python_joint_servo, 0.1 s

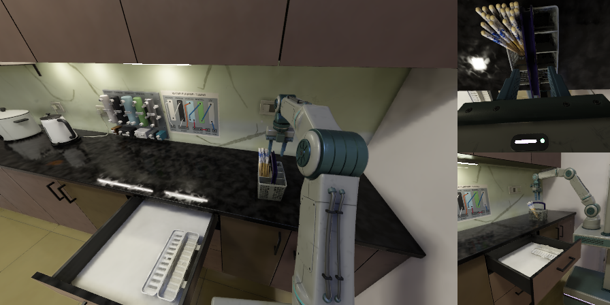R joints 7 29 7 67 -3 85 6, 624 -23 1083, -1 1 -100, -10 -99 -1, 45. Torso joints 436. Base. Camera 13 156 1469, 84 6 -54, 7 -100 0
arm.servo_j([0.124, 0.501, 0.131, 1.169, -0.054, 1.486, 0.098])
arm.gripper.move(0.045)
torso.move(0.436)
base.move(0.000, 0.000, 0.000)

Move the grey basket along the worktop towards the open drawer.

arm.servo_j([0.124, 0.502, 0.131, 1.234, -0.054, 1.411, 0.094])
